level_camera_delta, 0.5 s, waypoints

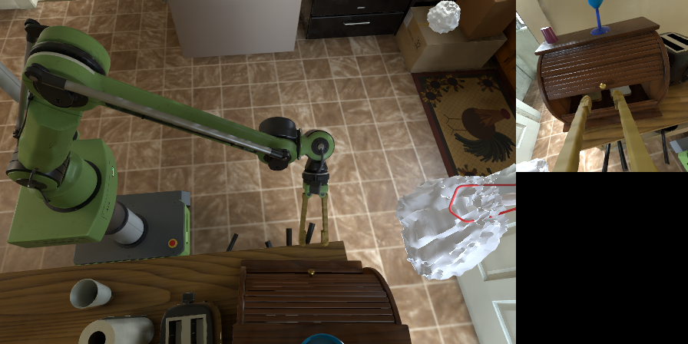R 157 807 172, 1 57 -82, -100 -1 -1, 43. Camera 1035, 1 91 42, 100 -1 0

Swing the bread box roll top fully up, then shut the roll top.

R500502498500500500500
